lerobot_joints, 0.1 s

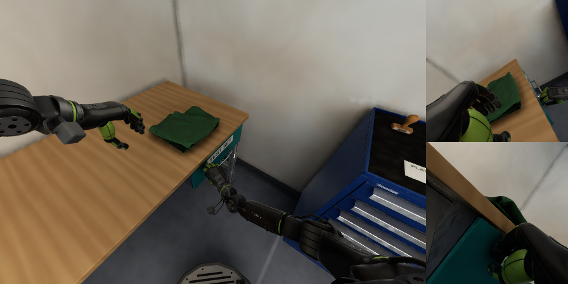R joints 26 18 -67 62 -107 -31 146, 553 -16 720, 69 34 -64, 56 30 77, 7, tips 15 36 124, 21 58 125, 4 58 125, -13 59 122, -28 61 110. L joints 91 70 -74 128 80 -59 29, 435 181 1098, 16 -12 -98, -80 56 -20, 41, tips 15 -19 124, 21 -75 125, 4 -75 125, -13 -75 122, -27 -78 109. Torso joints 433. Base. Head -6 46. Camera 103 -6 1403, 69 -7 -72, -10 -100 0
{"right_j1.pos": 25.8, "right_j2.pos": 17.9, "right_j3.pos": -66.5, "right_j4.pos": 62.2, "right_j5.pos": -106.8, "right_j6.pos": -31.1, "right_j7.pos": 146.4, "right_grip.pos": 7, "right_thumb_x.pos": 14.9, "right_thumb_y.pos": 36.0, "right_thumb_z.pos": 124.4, "right_index_x.pos": 21.1, "right_index_y.pos": 58.1, "right_index_z.pos": 125.5, "right_middle_x.pos": 4.0, "right_middle_y.pos": 57.8, "right_middle_z.pos": 125.3, "right_ring_x.pos": -12.6, "right_ring_y.pos": 58.6, "right_ring_z.pos": 121.7, "right_little_x.pos": -27.9, "right_little_y.pos": 60.7, "right_little_z.pos": 109.6, "left_j1.pos": 91.0, "left_j2.pos": 69.6, "left_j3.pos": -73.7, "left_j4.pos": 128.4, "left_j5.pos": 79.6, "left_j6.pos": -59.3, "left_j7.pos": 28.9, "left_grip.pos": 43, "left_thumb_x.pos": 15.1, "left_thumb_y.pos": -18.8, "left_thumb_z.pos": 124.1, "left_index_x.pos": 21.0, "left_index_y.pos": -74.8, "left_index_z.pos": 125.1, "left_middle_x.pos": 3.6, "left_middle_y.pos": -74.9, "left_middle_z.pos": 124.9, "left_ring_x.pos": -12.6, "left_ring_y.pos": -75.3, "left_ring_z.pos": 121.7, "left_little_x.pos": -27.5, "left_little_y.pos": -77.7, "left_little_z.pos": 109.5, "t1.pos": 432.7, "forward.pos": 0.0, "left.pos": 0.0, "turn_left.pos": 0.0, "pan.pos": -5.7, "tilt.pos": 45.9}

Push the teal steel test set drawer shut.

{"right_j1.pos": 24.0, "right_j2.pos": 20.7, "right_j3.pos": -66.1, "right_j4.pos": 65.9, "right_j5.pos": -106.3, "right_j6.pos": -31.2, "right_j7.pos": 145.5, "right_grip.pos": 15, "right_thumb_x.pos": 14.9, "right_thumb_y.pos": 31.4, "right_thumb_z.pos": 124.4, "right_index_x.pos": 21.1, "right_index_y.pos": 62.7, "right_index_z.pos": 125.5, "right_middle_x.pos": 4.0, "right_middle_y.pos": 62.5, "right_middle_z.pos": 125.4, "right_ring_x.pos": -12.6, "right_ring_y.pos": 62.7, "right_ring_z.pos": 121.7, "right_little_x.pos": -27.9, "right_little_y.pos": 64.8, "right_little_z.pos": 109.6, "left_j1.pos": 91.0, "left_j2.pos": 69.6, "left_j3.pos": -73.7, "left_j4.pos": 128.5, "left_j5.pos": 79.6, "left_j6.pos": -59.4, "left_j7.pos": 28.9, "left_grip.pos": 51, "left_thumb_x.pos": 15.1, "left_thumb_y.pos": -13.7, "left_thumb_z.pos": 124.1, "left_index_x.pos": 21.0, "left_index_y.pos": -79.4, "left_index_z.pos": 125.1, "left_middle_x.pos": 3.6, "left_middle_y.pos": -79.9, "left_middle_z.pos": 124.9, "left_ring_x.pos": -12.6, "left_ring_y.pos": -80.4, "left_ring_z.pos": 121.7, "left_little_x.pos": -27.5, "left_little_y.pos": -82.1, "left_little_z.pos": 109.4, "t1.pos": 432.7, "forward.pos": 0.2, "left.pos": 0.0, "turn_left.pos": 0.0, "pan.pos": -5.5, "tilt.pos": 45.9}
